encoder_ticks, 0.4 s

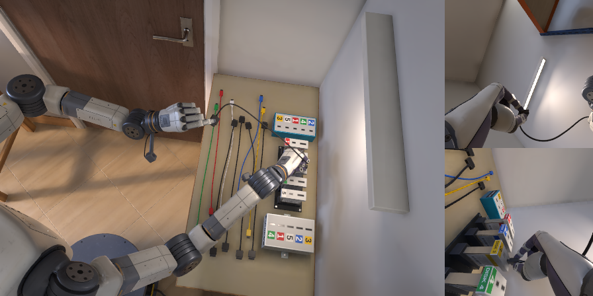R joints 35 22 14 72 8 -46 -49, 716 -549 935, 36 -65 -67, 93 30 21, 0, tips 12 39 124, 17 56 126, 6 45 63, -10 43 56, -22 41 51. L joints 80 6 -93 81 -81 -32 129, 593 -253 1169, 67 -73 -13, 26 39 -88, 0, tips 17 -38 124, 17 -56 126, 7 -45 63, -10 -43 56, -22 -41 51. Torso joints 702. Base. Camera 207 -480 2000, 37 17 -91, 50 -86 4
2444,2297,2204,2870,2143,1530,1489,0,12,39,124,17,56,126,6,45,63,-10,43,56,-22,41,51,2955,2119,995,2975,1124,1684,3520,0,17,-38,124,17,-56,126,7,-45,63,-10,-43,56,-22,-41,51,702,0,0,2048

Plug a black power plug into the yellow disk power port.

2437,2298,2204,2846,2148,1555,1486,0,18,64,113,21,30,114,6,45,63,-10,43,56,-21,40,52,2956,2114,994,2966,1121,1685,3527,0,21,-60,115,21,-32,115,7,-45,63,-10,-44,56,-21,-41,51,701,0,0,2048
